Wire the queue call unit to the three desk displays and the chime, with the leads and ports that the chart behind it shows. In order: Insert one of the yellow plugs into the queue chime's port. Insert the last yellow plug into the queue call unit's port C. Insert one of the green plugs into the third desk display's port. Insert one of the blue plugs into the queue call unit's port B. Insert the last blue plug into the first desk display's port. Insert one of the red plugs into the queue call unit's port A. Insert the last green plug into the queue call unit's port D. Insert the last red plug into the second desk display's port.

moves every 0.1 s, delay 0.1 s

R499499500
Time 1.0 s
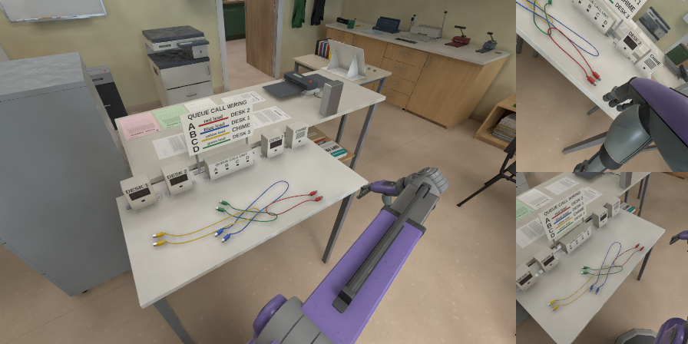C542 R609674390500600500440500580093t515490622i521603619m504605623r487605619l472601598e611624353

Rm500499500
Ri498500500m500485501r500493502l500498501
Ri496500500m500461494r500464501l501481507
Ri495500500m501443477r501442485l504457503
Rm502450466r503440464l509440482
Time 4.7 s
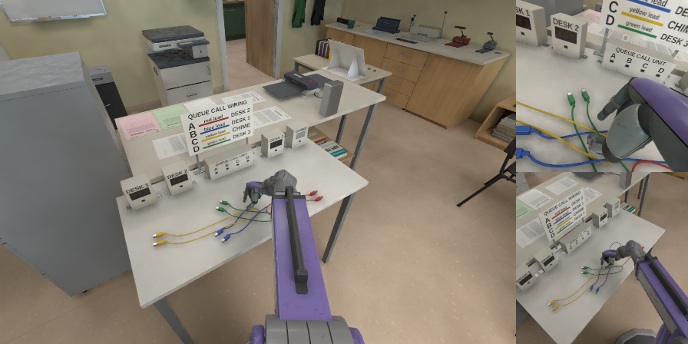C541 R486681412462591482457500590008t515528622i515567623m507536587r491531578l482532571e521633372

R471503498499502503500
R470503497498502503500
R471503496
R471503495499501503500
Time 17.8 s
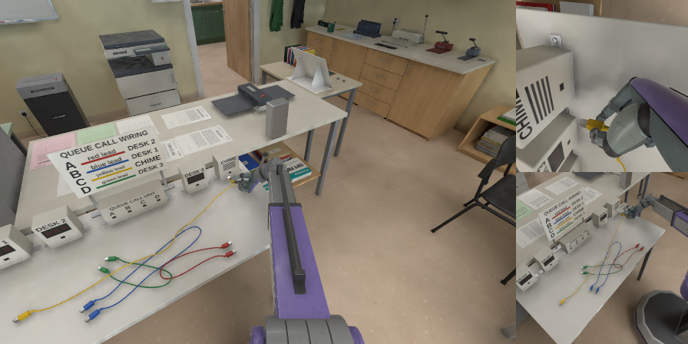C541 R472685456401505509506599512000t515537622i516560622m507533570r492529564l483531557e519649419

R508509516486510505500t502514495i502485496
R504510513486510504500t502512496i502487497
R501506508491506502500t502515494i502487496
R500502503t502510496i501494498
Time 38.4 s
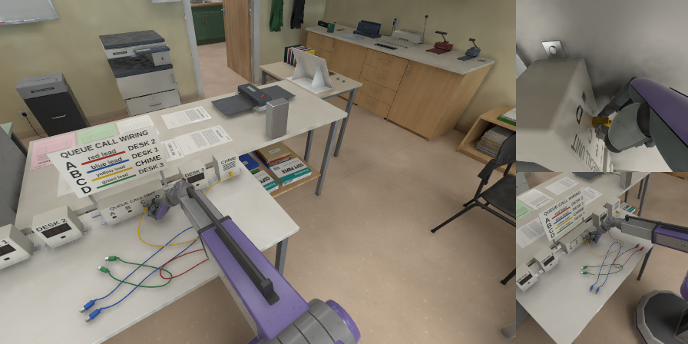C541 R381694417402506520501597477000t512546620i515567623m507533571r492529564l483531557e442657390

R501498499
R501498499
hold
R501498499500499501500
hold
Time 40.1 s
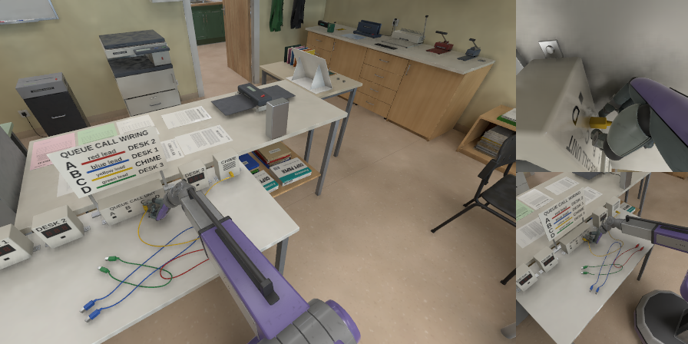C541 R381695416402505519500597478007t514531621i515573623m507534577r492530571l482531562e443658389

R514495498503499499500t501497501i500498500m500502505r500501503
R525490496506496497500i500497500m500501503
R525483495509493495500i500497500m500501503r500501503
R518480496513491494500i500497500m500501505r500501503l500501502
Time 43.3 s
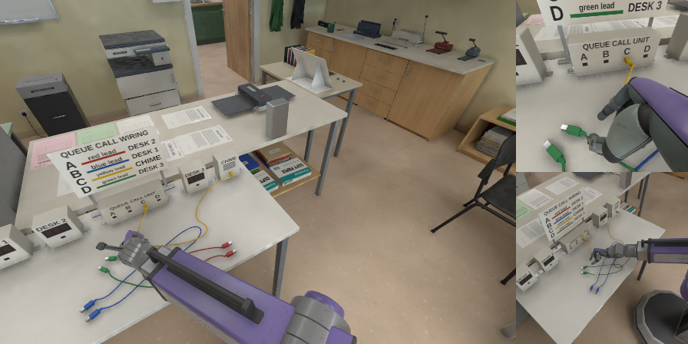C541 R378694363440580492494506600009t515528622i515567623m507537587r492531578l482532570e434648327

hold
hold
R489503500499499501500
R477507500499498501500
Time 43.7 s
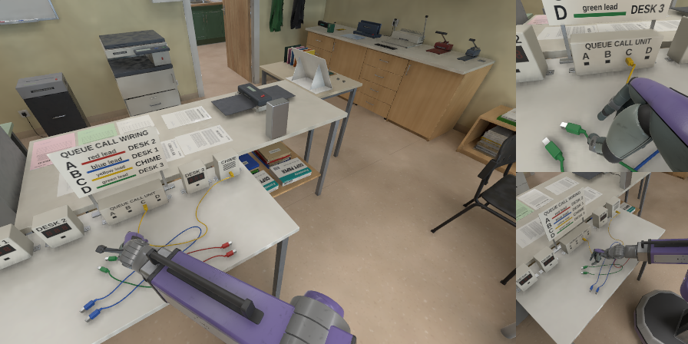C541 R377695362440580492494506600009t515528622i515567623m507537587r492531578l482532570e433649327

R475510500499498500500
R482511500
R489512499500499500500
R495512500
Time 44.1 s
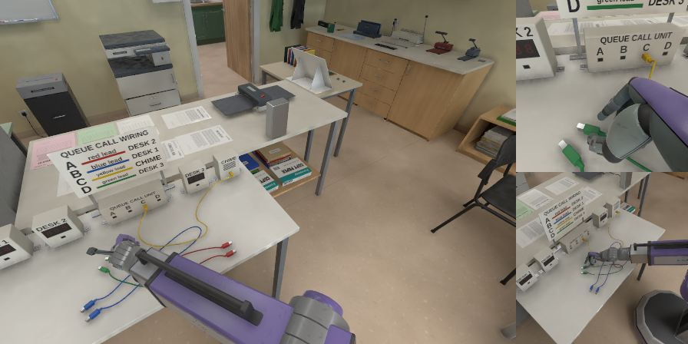C541 R368700362440580490491507599009t515528622i515567623m507537587r492531578l482532570e425653328

R499507500
R501502500
hold
hold
R501499500500499500500t500502500i500497500
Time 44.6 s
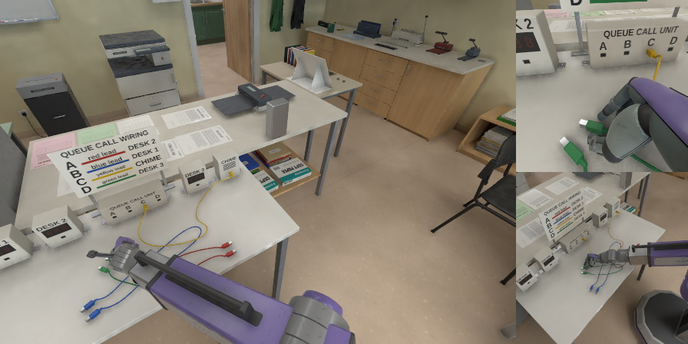C541 R368702362440580490491506599009t515528622i515567623m507537587r492531578l482532570e424655328

R501500500t500505500i500494499
hold
R501501500t500505500
R501501500t500505500i500501500
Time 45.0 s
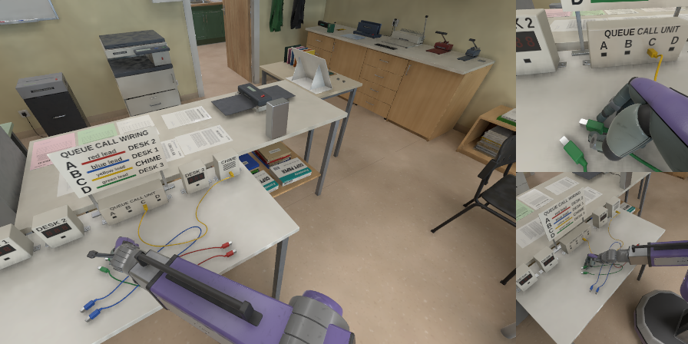C541 R368702362441580489490506599002t515533622i516562622m507537587r492531578l482532570e424655328

hold
R502500499t500504500
R502500498t500499500i500501501
R501499498t500499500i500503501
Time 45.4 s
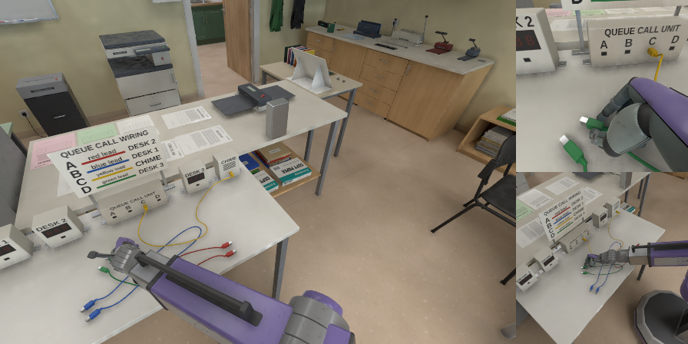C541 R368703362441580489490506599000t515537622i516564622m507537587r492531578l482532570e425656328

Rt500507497i500498499m500499499l501500500
R501498499t502517494i502488497m500498496r500499496l501499497
Rt503521491i503482495m500498496l502499496
Rt502518493m500498496r500499496
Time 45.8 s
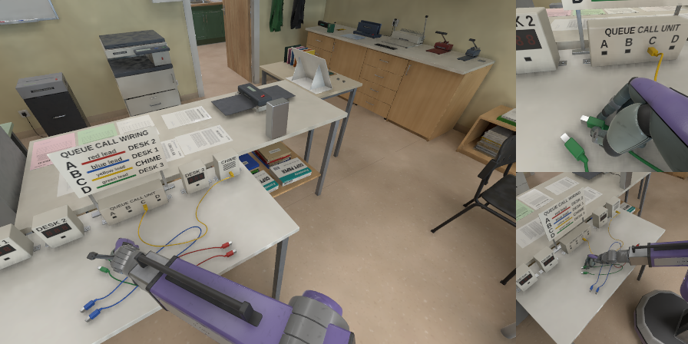C541 R368703361441580489490506599000t515540621i516564622m507536585r492531576l482532568e425656328

Rt502516493m500498496r500499496l502500496
Rm500498496r500499496l501499496
Rt502517493m500498496r500499496l501499496
R502497501m500498496r500499496l501499496
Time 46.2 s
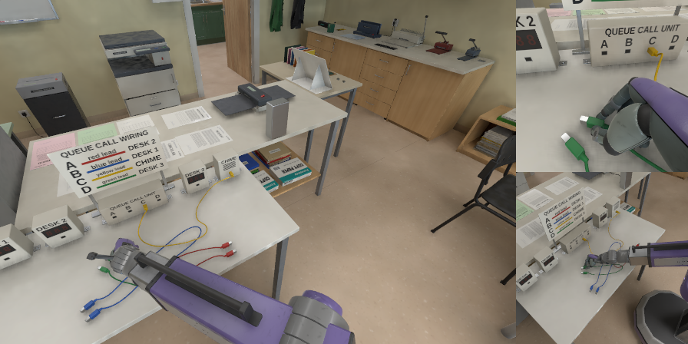C541 R368703361441580489490506599000t515540621i517563622m506535583r492529572l483531563e425656328

R506486505496503502500m500499496r500499496l501500497
R512475511491506504500m500499496r500499496l500500497
R520473519487507506500m500499496r500499496
R526478525485508507500m500499496r500500496l500501498
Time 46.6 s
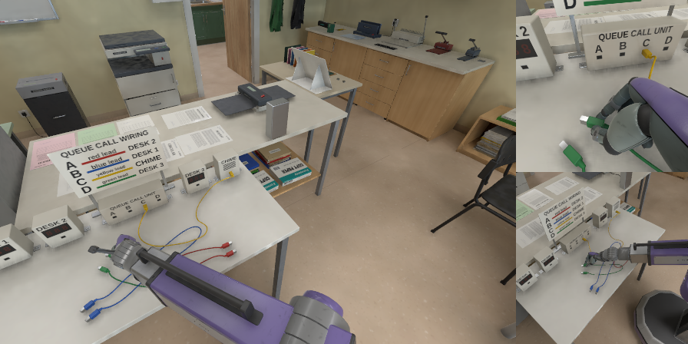C541 R371696364437576486495515599000t515541621i517563622m506534579r492528567l483530559e429649333

R531483529484509507500m500499496
R532487531484510507500m501499496
R533491532484510507500m501499496r499501498
R534493533484510507500t503516493m500499496
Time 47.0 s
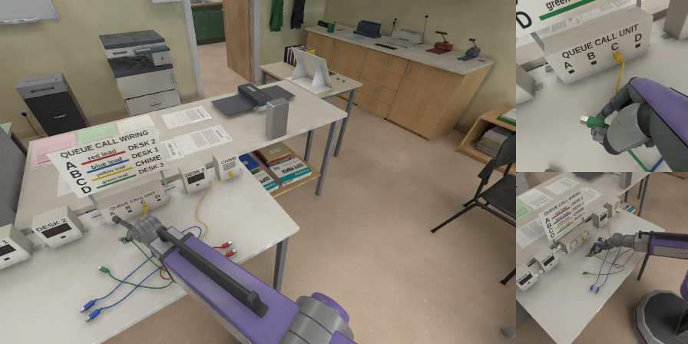C541 R383689376427565478506537593000t515541621i517564622m507533575r492528565l483531557e441643346

R535495533484510507500m500499496
R535497533485510507500
R535498534484510507500
R536498534484509506500
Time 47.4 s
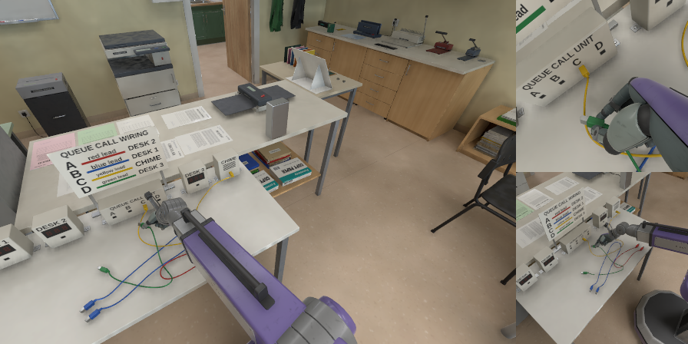C541 R397687390418551476513558580000t515541621i517564622m507532571r492529564l483531556e454643360

R535499534484509506500
R535500534484510507500
R534501533484510507500
R534501532484510507500
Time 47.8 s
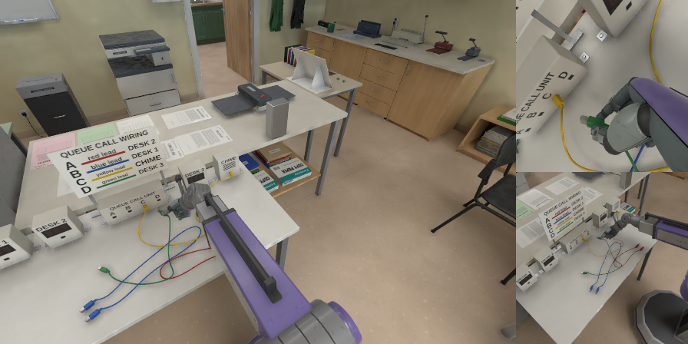C541 R411687404410537478516577562000t515541621i517564622m507532571r492529564l483531556e467644376

R532501532485510507500
R530502531485509506500
R529503530484509506500
R528503529484510507500
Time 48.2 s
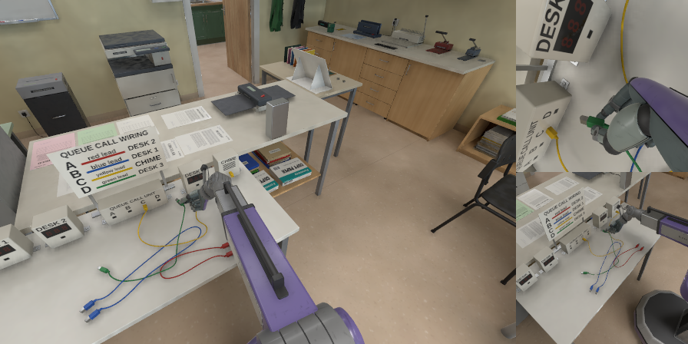C541 R424687418404523484515591540000t515541621i517564622m507532571r492529564l483531556e479647390

R525504528484510507500
R522505527484509507500
R519506525484509507500
R516508522485510507500
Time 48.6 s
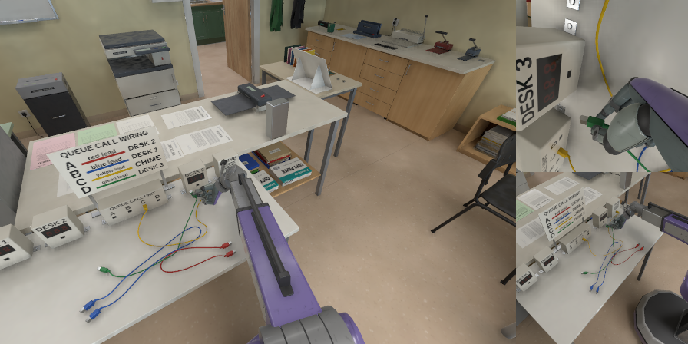C541 R434689430401510493509598515000t515541621i517564622m507532571r492529564l483531556e488652403

R511511520485510507500
R505512517485509506500
R502508510490506504500
hold
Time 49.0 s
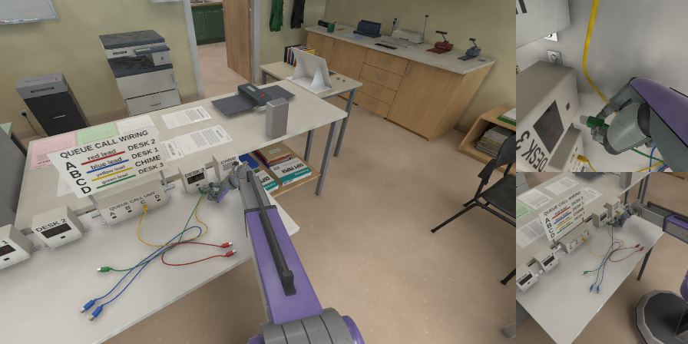C541 R438688443400501507500600493000t515541621i517564622m507532571r492529564l483531556e492654414

R500499499500500500500
hold
hold
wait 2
R500499499
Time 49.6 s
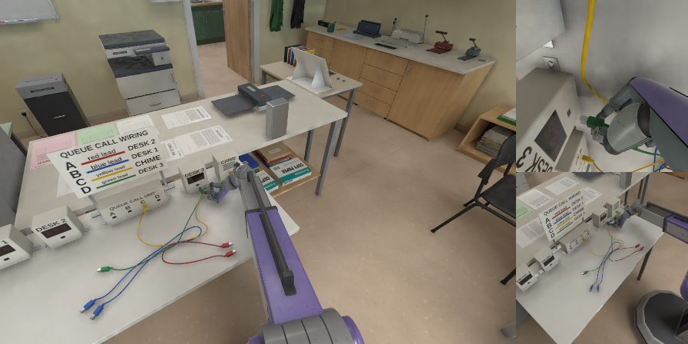C541 R437689443400500507500600492000t515541621i517564622m507532571r492529564l483531556e492654414

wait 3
R499501502
R497502506
R496503508501499500500
R496502507
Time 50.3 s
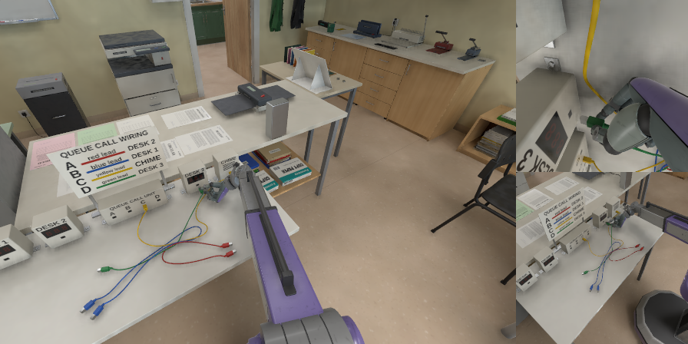C541 R436689445400500507500600492000t515541621i517564622m507532571r492529564l483531556e491655416

R497501506
R497500505
R498499504t504516493m500500499
R498499503
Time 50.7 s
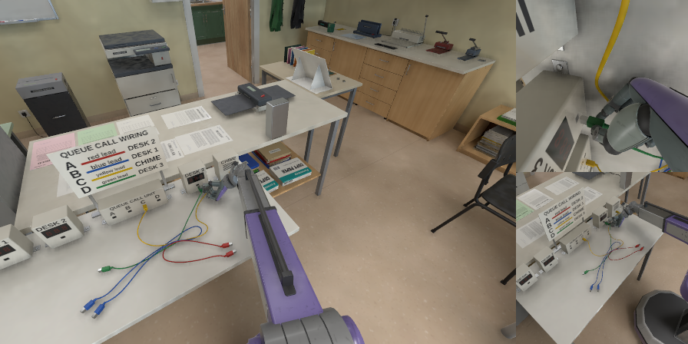C541 R435690447400500506500600493000t515541621i517564622m507532571r492529564l483531556e490655419

R498499503
R498499503
hold
R500499501
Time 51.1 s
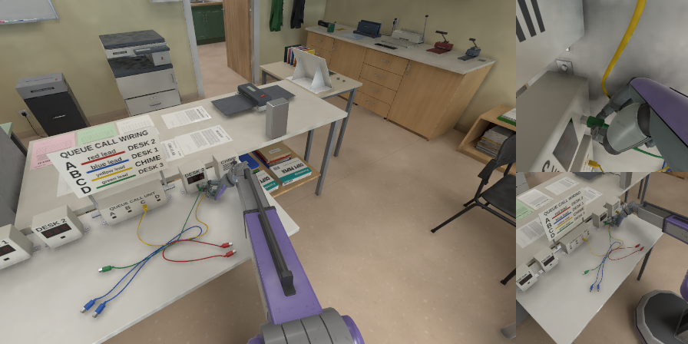C541 R434690448400500506500600493000t516541621i517564622m507532570r492529564l483531556e489655420

hold
hold
R499499503498500500500t504519491i502479494
R497499505495500500500t506528484i505469488
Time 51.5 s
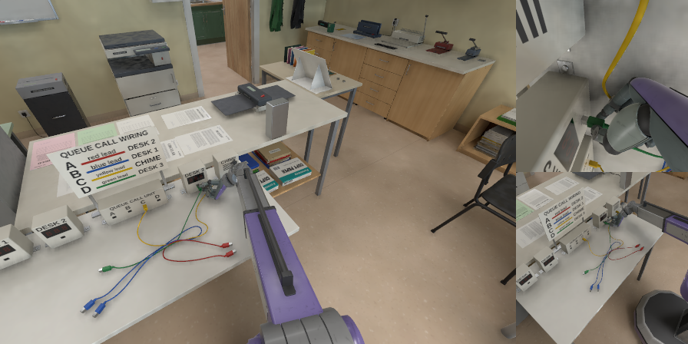C541 R434690449400500506500600492000t515541621i517564622m507532570r492529564l483531556e489655421

R496499506494500500500t507529483i506467487
R496498506494500500500t508530483i507466486
R495498507494500500500
R494499508494500500500
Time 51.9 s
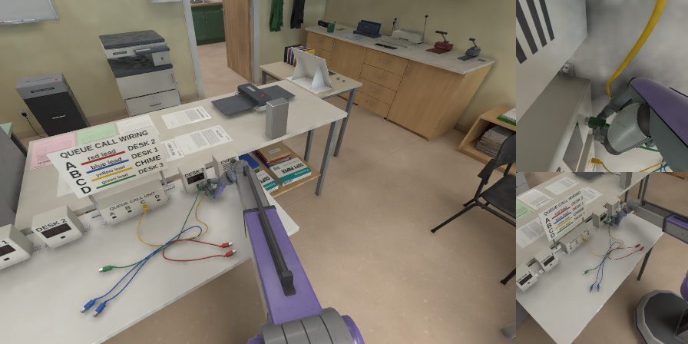C541 R433690450400501506500599484000t513543620i515564622m507532570r492529564l483531556e488655425

R493499509494500500500
R493498509495500501500t508529482
R494498506497500501500
hold
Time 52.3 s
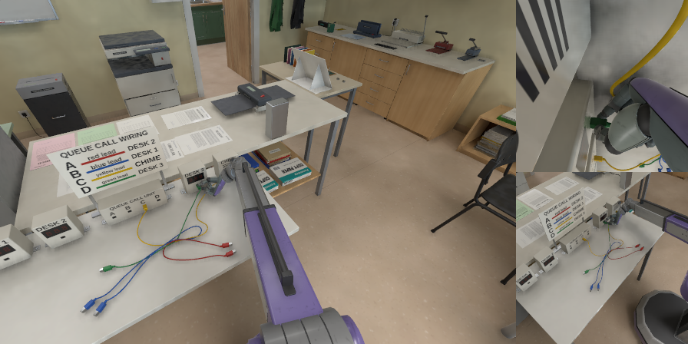C541 R432690452400502505501597476000t510545619i515565623m507533570r492529564l483531556e487655429

hold
R498499501
R500499499500500500500
R501499498
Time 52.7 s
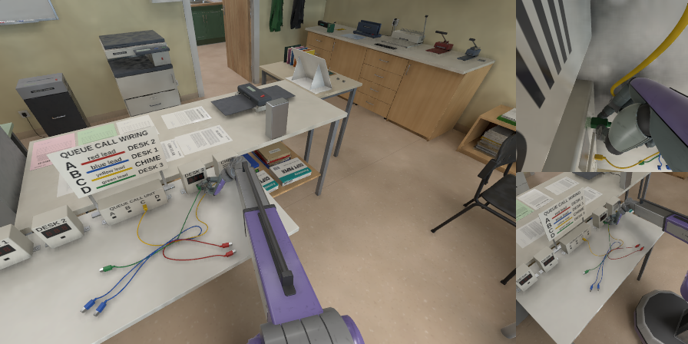C541 R432690452400502505501597475000t511545619i515565623m507533570r492529564l483531556e487655429

R501499498
hold
Rt509529482
hold
hold
